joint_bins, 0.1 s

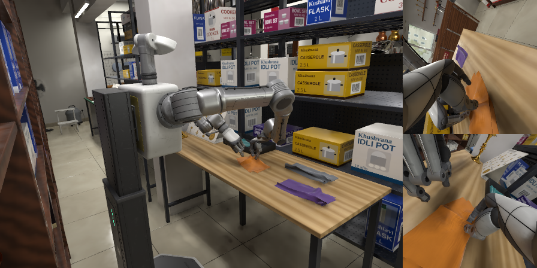R joints 89 32 -127 75 4 26 83, 648 -5 35, -5 2 -100, 10 99 2, 0, tips 18 43 132, 19 60 134, 7 48 68, -12 46 61. L joints 69 51 -97 125 25 -33 15, 538 12 83, 47 -5 -88, 11 99 0, 28, tips 14 -21 134, 16 -81 135, 7 -47 80, -11 -43 71. Torso joints 733. Base. Camera -340 -1016 597, 51 82 -28, 84 -54 -6

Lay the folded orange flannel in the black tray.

131 130 128 133 127 124 129 0 128 128 128 128 128 128 128 128 128 128 128 128 128 128 128 128 128 128 128 68 128 128 128 128 128 128 128 128 128 128 128 128 128 128 128 128
